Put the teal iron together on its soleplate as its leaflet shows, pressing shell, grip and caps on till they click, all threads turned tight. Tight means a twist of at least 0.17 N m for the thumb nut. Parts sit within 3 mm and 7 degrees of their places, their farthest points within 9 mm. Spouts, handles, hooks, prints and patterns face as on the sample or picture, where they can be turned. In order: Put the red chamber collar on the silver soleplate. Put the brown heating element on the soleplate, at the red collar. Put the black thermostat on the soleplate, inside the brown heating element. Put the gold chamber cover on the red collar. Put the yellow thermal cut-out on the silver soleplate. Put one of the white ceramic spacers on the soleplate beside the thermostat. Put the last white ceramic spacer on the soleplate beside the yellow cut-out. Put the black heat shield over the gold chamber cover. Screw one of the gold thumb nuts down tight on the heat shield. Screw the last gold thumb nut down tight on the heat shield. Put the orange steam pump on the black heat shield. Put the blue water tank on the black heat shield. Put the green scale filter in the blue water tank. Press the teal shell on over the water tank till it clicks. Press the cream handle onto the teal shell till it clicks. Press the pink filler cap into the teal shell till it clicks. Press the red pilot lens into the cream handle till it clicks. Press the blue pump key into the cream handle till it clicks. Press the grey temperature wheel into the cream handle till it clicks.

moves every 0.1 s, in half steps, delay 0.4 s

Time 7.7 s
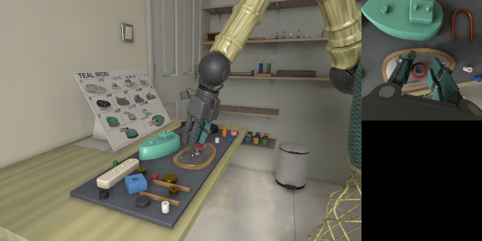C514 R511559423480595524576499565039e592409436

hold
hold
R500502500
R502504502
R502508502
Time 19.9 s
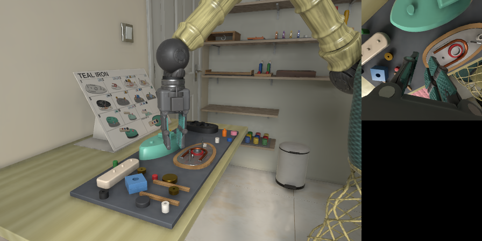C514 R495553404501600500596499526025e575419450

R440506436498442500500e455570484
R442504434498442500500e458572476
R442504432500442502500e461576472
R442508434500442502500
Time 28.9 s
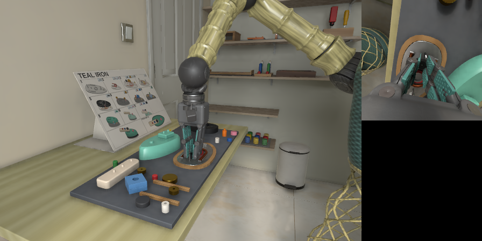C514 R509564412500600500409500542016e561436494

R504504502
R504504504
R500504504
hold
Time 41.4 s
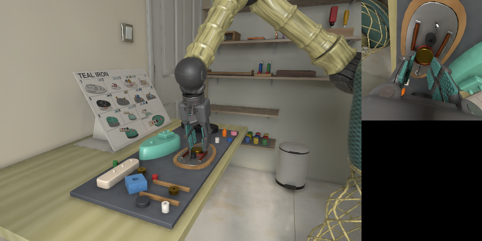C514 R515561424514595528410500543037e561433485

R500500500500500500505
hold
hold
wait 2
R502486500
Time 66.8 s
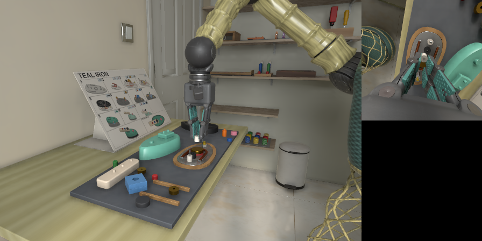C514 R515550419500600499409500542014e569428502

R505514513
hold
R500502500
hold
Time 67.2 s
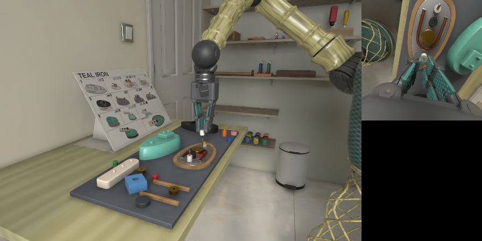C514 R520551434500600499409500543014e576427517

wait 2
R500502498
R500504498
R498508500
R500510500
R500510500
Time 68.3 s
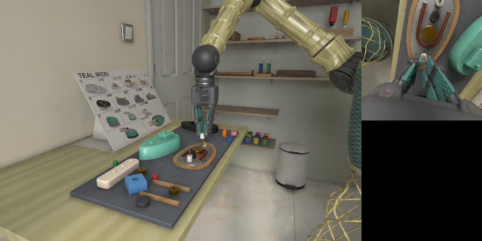C514 R520554436500600500409500542014e575428517

R502512500
R500512498
R500500500
hold
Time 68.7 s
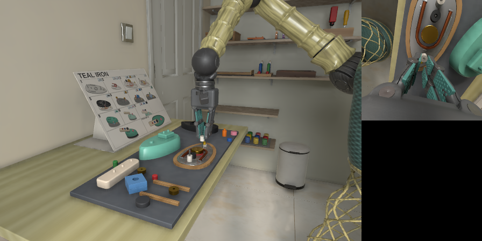C514 R520557435500600500409500542014e574429516

R500500498
hold
hold
hold
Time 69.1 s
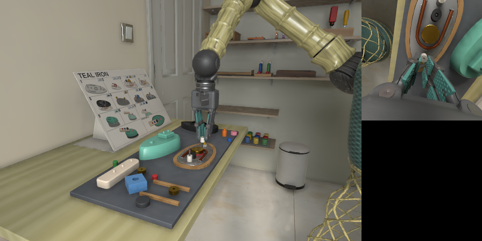C514 R520558436500600500409500542014e574429516

R500500502
R500502502
hold
R498502500
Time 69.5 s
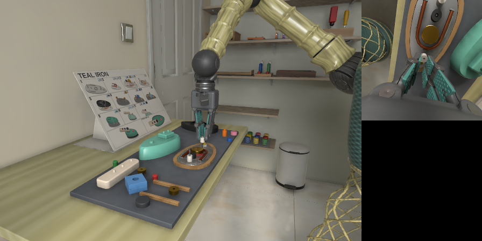C514 R520558435500600500409500542014e574429515

hold
R498500496
hold
R502500496
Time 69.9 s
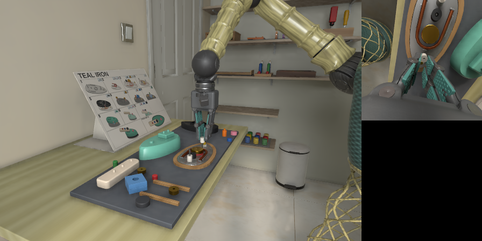C514 R520558436500600500409500542014e574429516

R504500498
R504498500
R502498502
R498500502
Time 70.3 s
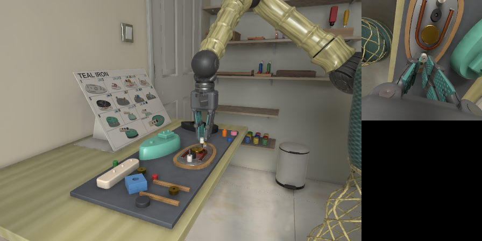C514 R520558435500600500409500542014e574429515

R498500500
hold
hold
R500502500
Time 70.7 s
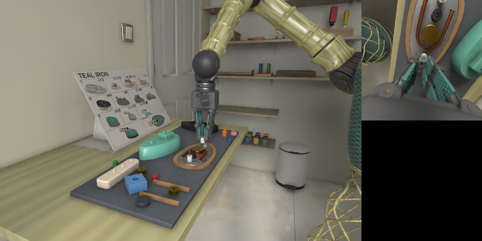C514 R520558435500600500409500542014e574429515

R500508500
R500510500
R500512500
R500512498
R500510498
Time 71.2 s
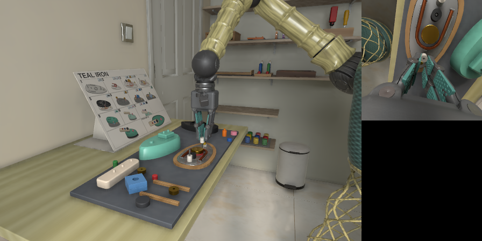C514 R520558435500600500409500542014e574429515

R500510500
R502510500
R500510500
hold
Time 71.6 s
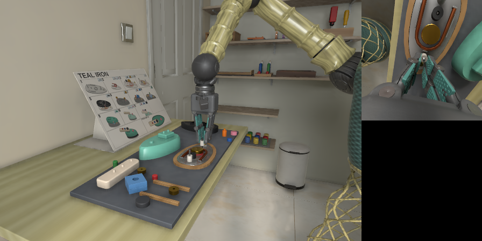C514 R520561435500600500409500542014e573430514

hold
hold
hold
hold
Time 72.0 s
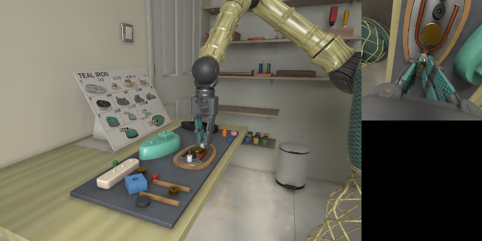C514 R520563435500600500409500542014e572430513

hold
hold
hold
R500500500500500500510
R500500500500500500505
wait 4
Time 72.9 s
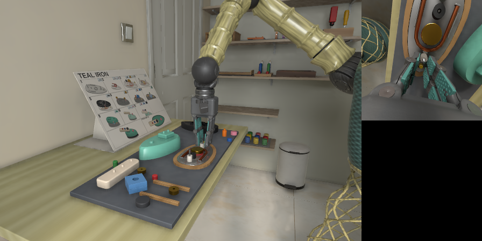C514 R520563435500600500409500542020e572430513

R502488500
R502476500500498500540
R499456508500494500540
R498444522500486500540
R497452548500468500540
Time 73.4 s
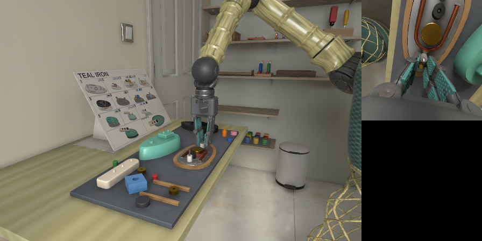C514 R520563435500600500409500542019e572430513

R495468572500452500540e532524588
R494490584500446500540e527540595
R494504586500444500500e524544587
R494510584502444500500e524544579
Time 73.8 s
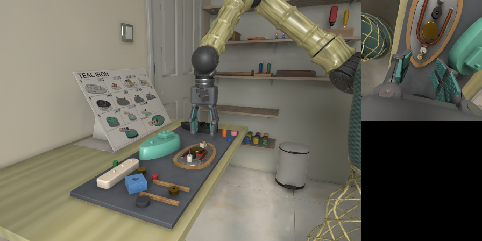C514 R520553439500600500406500534060e576428518

R494510582502444500500e527544575
R494510582500444500500e529546571
R494512584500446500500e531546569
R494512584502446500500e534546566
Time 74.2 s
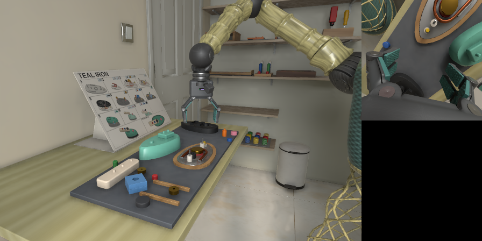C514 R518551457500600499400500493101e583435538

R494510584502444500500e534546560
R492514582502446500500e535544556
R493518576500450500500e531544549
R496522560500458500500e523536536
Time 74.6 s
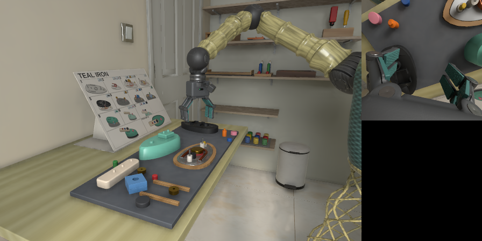C514 R517554474500600499409499458101e590445555

R498524542502470500500e512526523
R498520522502484500500
R499514508
R500506500
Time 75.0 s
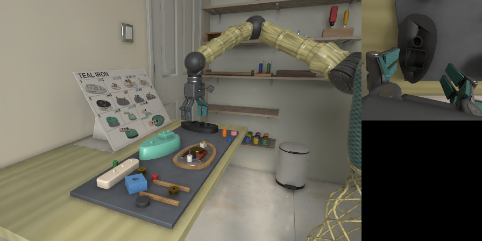C514 R515558493500600499437499422101e597456568

R500502498
hold
hold
hold
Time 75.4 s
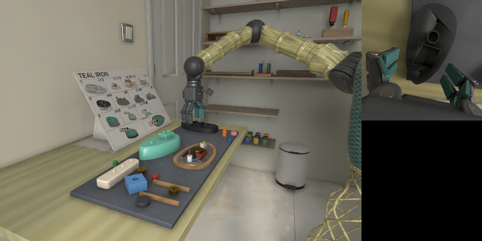C514 R515562498500600500446500416101e599460571

hold
R500498498
hold
R500498498
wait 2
R500506496
R498514496
R498520496
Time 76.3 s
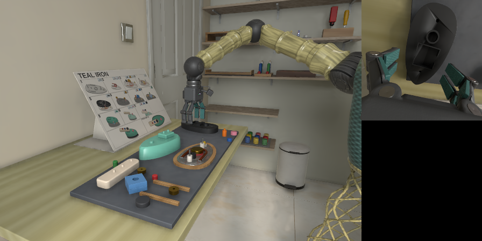C514 R515562498500600500445500416101e599460571

R500522498
R502516500
R500510500
hold
hold
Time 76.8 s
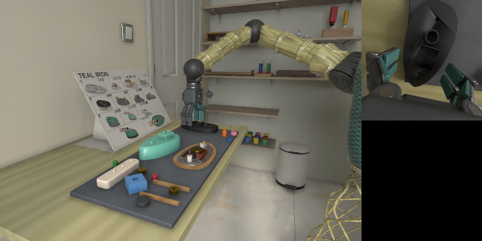C514 R514564497500600500445500416101e597460570

R502498498500500500482
hold
hold
hold
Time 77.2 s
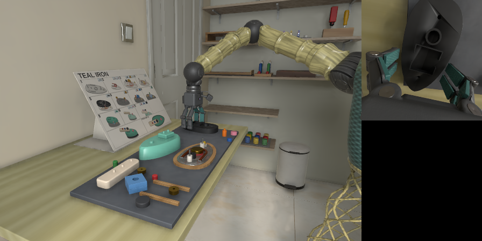C514 R514567497500600500445500416101e596461570

R500500500
R500500500500500500492
hold
hold
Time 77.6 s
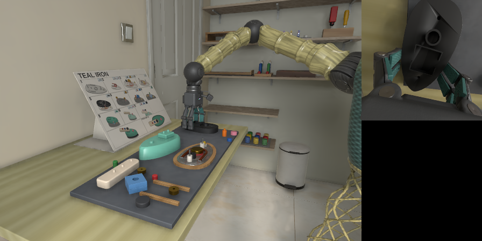C514 R515567497500600500445500416090e597461570

hold
R500488498
R500474496500502500500
R500456478500512500500e503484492
R500446456500524500500e494470479
R503452430502538500500e478454458
R503466410502550500500e464446440
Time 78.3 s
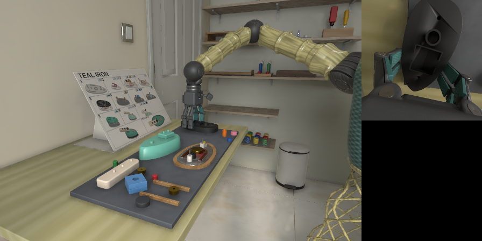C514 R514565497500600500445500416090e597460570

R504478402500556500500e457448429
R504484400498558500500e457450425
R502486400498556500500e459452424
R502484400500556500500e460454418
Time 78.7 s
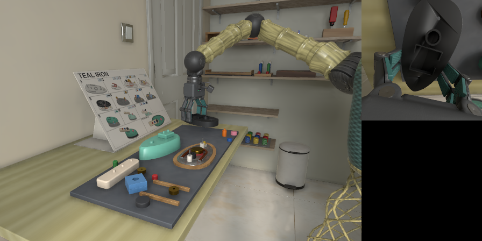C514 R515556488500600500431500427090e595454565

R504484402500558500500
R504484402498558500500
R504484402498556500500e473458411
R502490402500556500500e473464407
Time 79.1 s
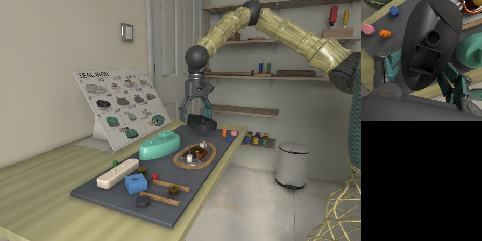C514 R515552464500600500405500468090e586442548

R501506406500554502500e471470403
R502524414498548502500
R502538444498532500500
R500544476498516500500
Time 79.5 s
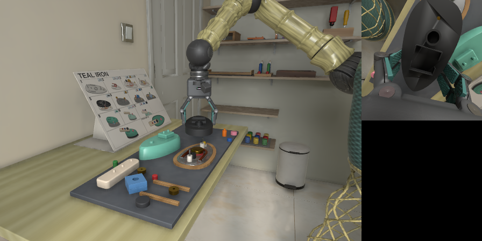C514 R516549443500600501401500512090e578432528

R500534496
R500518500
R500508500
hold
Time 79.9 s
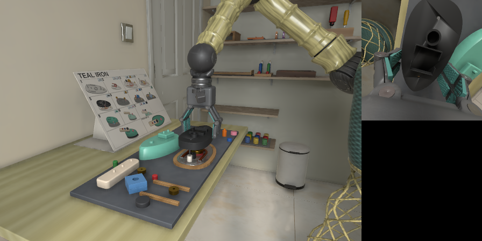C514 R516555427500600501409500541090e572427508

hold
hold
hold
hold
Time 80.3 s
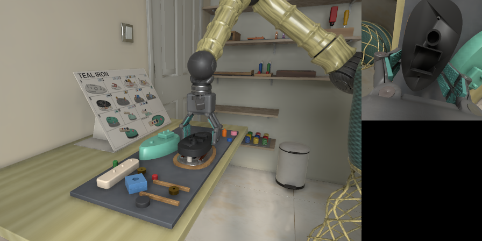C514 R516559427500600500409500542090e570429506

hold
R500502498
R498504498
R498508498
R500510498
R500510500
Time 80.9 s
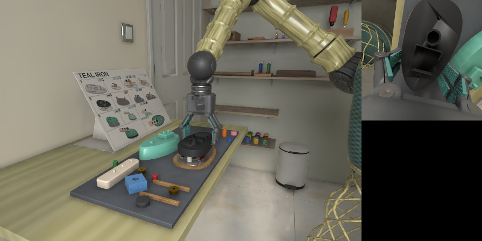C514 R516559427500600500409500542090e570429506

R500510500
R500510500e496508502
R502510498e496508502
R502510498e494506497
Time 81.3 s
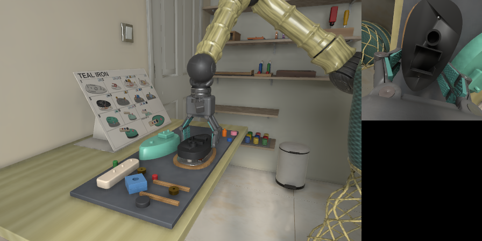C514 R516561427500600500409500542090e569429505

R500510500e494504495
R500510500e496504498
Re498502498
hold
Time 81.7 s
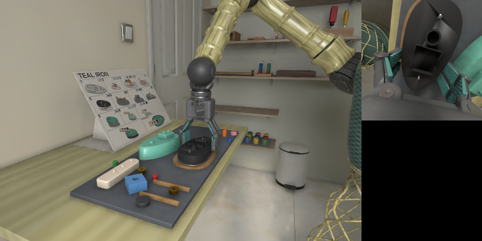C514 R516564427500600500409500542090e568431505

hold
R500500500
hold
hold
hold
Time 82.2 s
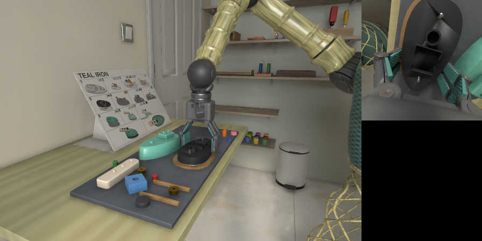C514 R516565427500600500409500542090e567431504

hold
R500500500500500500510
R500500500500500500504
hold
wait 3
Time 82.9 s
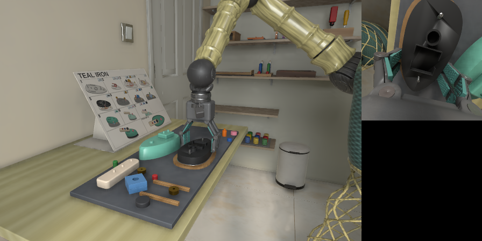C514 R516565427500600499409500542094e567431504

hold
hold
hold
hold
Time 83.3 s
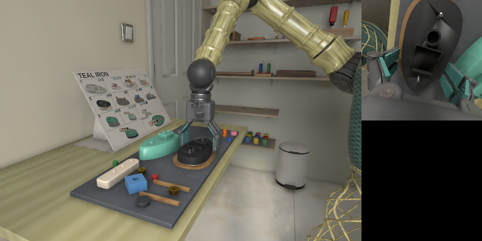C514 R516565427500600500409500542096e567431504

R500490498
R500478498
R499456492500498500500
R496442480500492500460
R485452450502480500460
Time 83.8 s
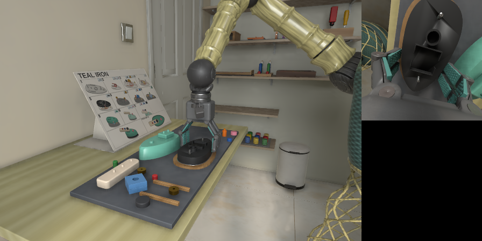C514 R516565427500600500409500542094e567431504

R474474419502468500460e470518457
R465494402500462500465
R465502402498462500500
R469504403500462500500
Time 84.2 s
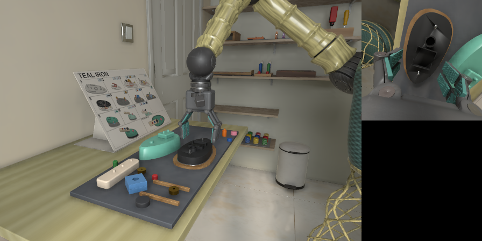C514 R515556425500600500408500540090e570428505

R470506401500460500500e459542430
R468510400500460500500e460548434
R465510404498462502500
R467510404498462502500
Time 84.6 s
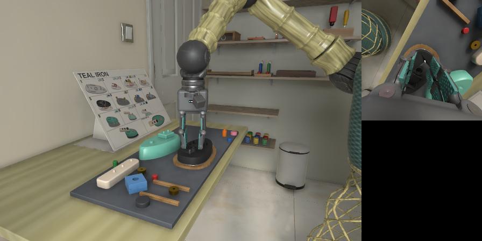C514 R508553403500600500401500511035e562434493

R471514409498464502500
R477522427498472502500
R483524450500480502500e482538460
R493520473500488502500e488528479
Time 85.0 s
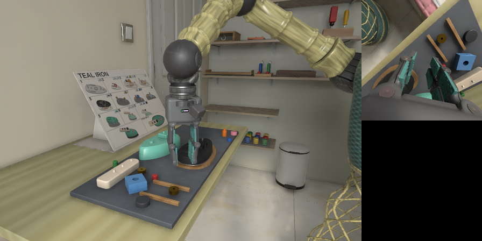C514 R500555382500600500402500481035e554443477

R497516492e495512493
hold
R500500500
hold
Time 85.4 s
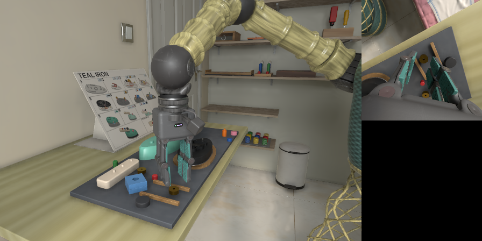C514 R496559368500600500407500463035e549453464

hold
hold
hold
R500500502
hold
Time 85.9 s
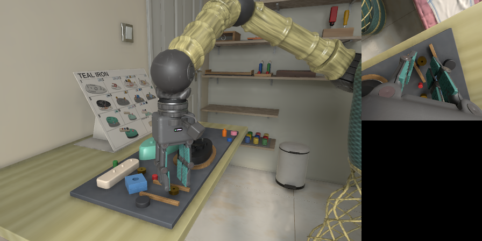C514 R495561367500600500408500461035e548454463

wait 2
R502510498
R502520496
R500522498
R500516500
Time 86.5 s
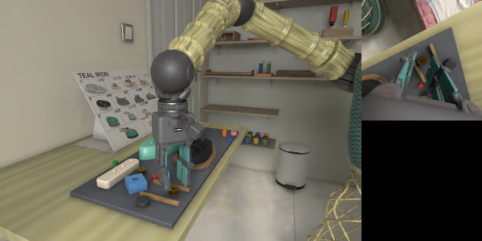C514 R495561367500600500408500461035e548454463

hold
hold
R500500500500500500480
hold
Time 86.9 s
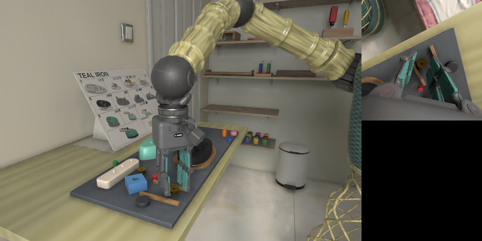C514 R495564366500600500408500461035e547456462

hold
hold
hold
hold
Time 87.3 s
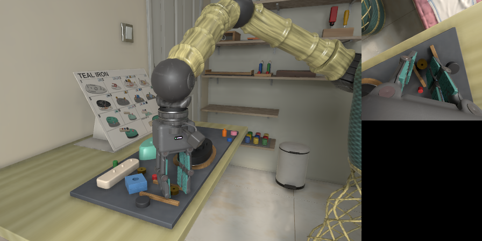C514 R496565367500600500408500461035e547456462

R500486498500500500494
R502474502500496500500
R510464525500482500500
R515462552500466500500
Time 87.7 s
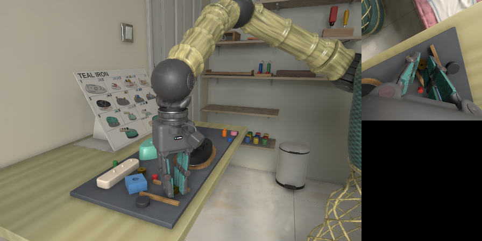C514 R495565367500600500408500461020e547456462

R519464572500454498500e507486587
R522470583500446498500e506494597
R522474585500442498500e510496599
R524476585500442498500
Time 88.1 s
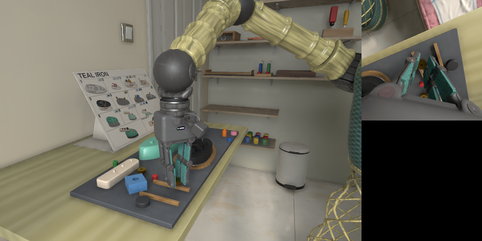C514 R497559370499600500412500453020e548453465

R524480583500442500500
R522484581500446500500
R519496568502456498500e513510572
R513506550502466498500
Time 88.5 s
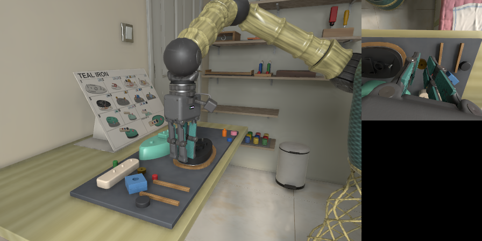C514 R501553388500600500439499421020e550451485

R508514525502480498500
R503512508
R502508502500498500500
hold
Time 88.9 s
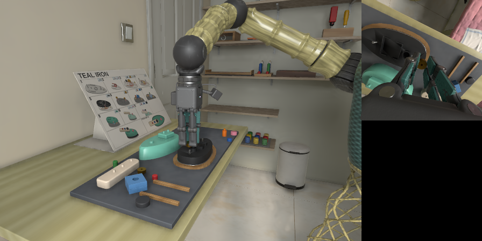C514 R506551404500600500472500404020e554451504

R500500500
hold
hold
hold
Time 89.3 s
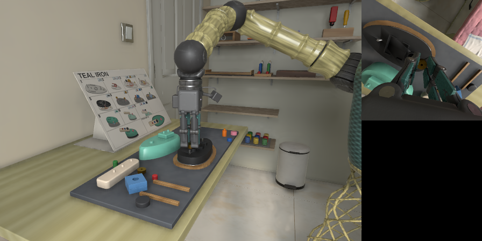C514 R507553407500600500478500402020e554453508

hold
R496500498
hold
R498502500
R500504500
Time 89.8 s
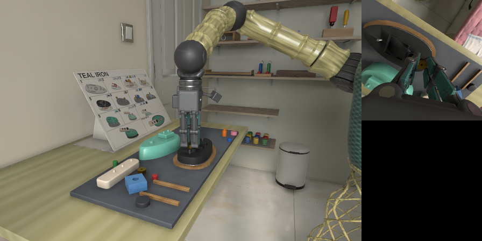C514 R507553407500600500478500403020e554453508

R500508500
R500510498
R500512498
R500510500
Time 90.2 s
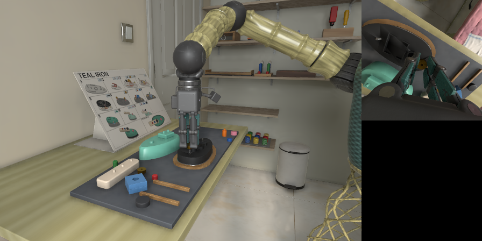C514 R506553406500600500478500403020e554453507

R500510500
R500508500
hold
hold
